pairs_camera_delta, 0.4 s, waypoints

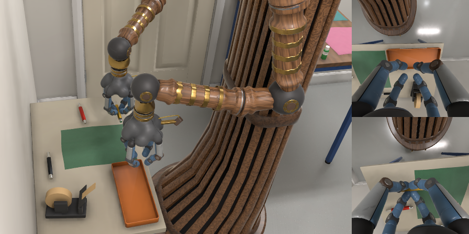R -223 -27 1727, -10 74 66, -58 50 -64, 12, tips 0 -17 175, 13 -6 173, -3 15 174, -15 5 174. L -111 128 1418, -10 74 67, 86 40 -32, 29, tips 0 24 179, 24 0 179, 0 -24 179, -25 0 179. Base. Camera 1213, 10 -74 -67

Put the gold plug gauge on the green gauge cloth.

R: position x=-1 y=+74 z=-68 rotation rx=+0.2 ry=-0.4 rz=+0.0 grip=-12 thumb thumb_x=-1 thumb_y=+20 thumb_z=-14 index index_x=-21 index_y=+17 index_z=-15 middle middle_x=+6 middle_y=-25 middle_z=-17 ring ring_x=+25 ring_y=-18 ring_z=-18 | L: position x=+0 y=+0 z=+0 rotation rx=+0.0 ry=-0.1 rz=+0.1 grip=+1 thumb thumb_x=+0 thumb_y=+0 thumb_z=+0 index index_x=+0 index_y=+0 index_z=+0 middle middle_x=+0 middle_y=-1 middle_z=+0 ring ring_x=+0 ring_y=+0 ring_z=+0 | base forward=+0 left=-1 turn_left=+0.0
